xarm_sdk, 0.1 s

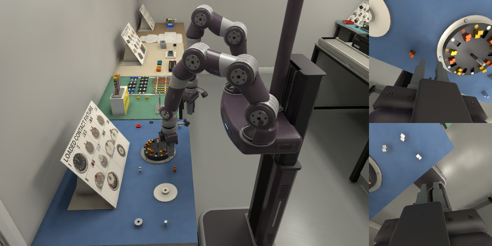R 276 -262 122, -1 0 -100, -52 -85 0, 14. L 393 22 81, 1 -1 -100, 29 -96 1, 26. Base. Camera 374 963 877, -4 -83 -56, -100 5 0
right.set_servo_cartesian([275.7, -262.2, 122.0, 179.8, 0.3, -31.3])
right.set_gripper_position(127)
left.set_servo_cartesian([392.9, 21.5, 81.1, 179.5, -0.5, 17.1])
left.set_gripper_position(236)
base.move(0.0, 0.0, 0.0)

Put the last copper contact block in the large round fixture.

right.set_servo_cartesian([276.1, -262.3, 122.0, 179.7, 0.2, -31.3])
left.set_servo_cartesian([377.5, 54.6, 73.3, 180.0, -0.3, 0.1])
